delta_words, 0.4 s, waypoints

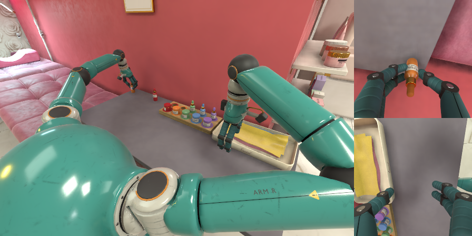R 174 360 417, 6 100 7, -61 9 -78, 79, tips 0 -49 146, 12 47 146, -12 47 147. L -335 456 1108, 12 96 23, -89 0 46, 20, tips 0 18 146, 12 -19 147, -12 -20 147. Base. Camera 503, -1 55 83, 100 2 0

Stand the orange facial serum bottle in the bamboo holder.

Rt500500500i500500500m500500500 L right 3 up 28 near 3 close 15t500493497i500505498m500508498 B500500500
